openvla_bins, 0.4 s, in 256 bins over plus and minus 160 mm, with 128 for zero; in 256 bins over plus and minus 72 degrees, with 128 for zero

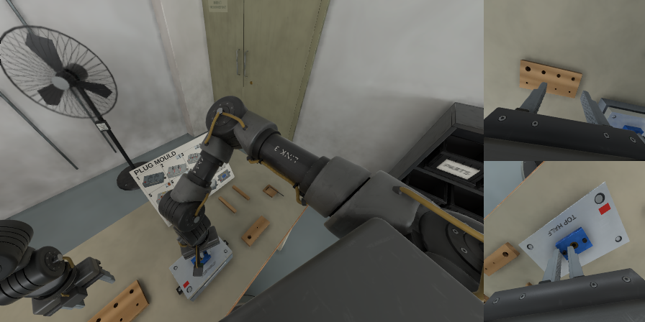R -130 323 571, 0 72 69, -91 29 -30, 14. L -416 370 459, 0 72 69, 69 -50 53, 65. Base. Camera 732, 0 -72 -69

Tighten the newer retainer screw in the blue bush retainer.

127 128 128 128 124 125 33 128 128 128 128 128 128 151 128 128 128
